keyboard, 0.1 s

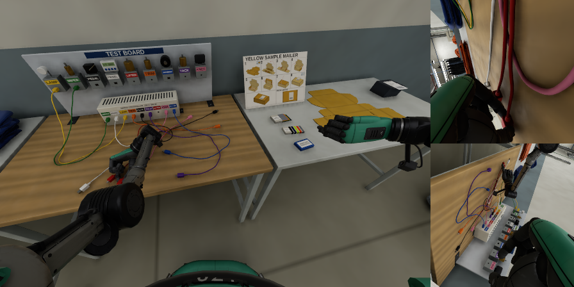R 360 325 383, -29 37 88, -94 7 -34, 12, tips 15 28 124, 15 66 125, 7 44 74, -10 40 66, -22 39 60. L -380 554 323, -14 59 -79, 97 -7 -22, 4, tips 15 -33 124, 16 -59 125, 7 -44 72, -10 -40 64, -21 -39 58. Base. Head 0 43. Camera 566, 0 73 69, 100 0 0

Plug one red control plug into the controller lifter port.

R> x1 L> x4 middle 0 0 -2 ring 0 0 -2
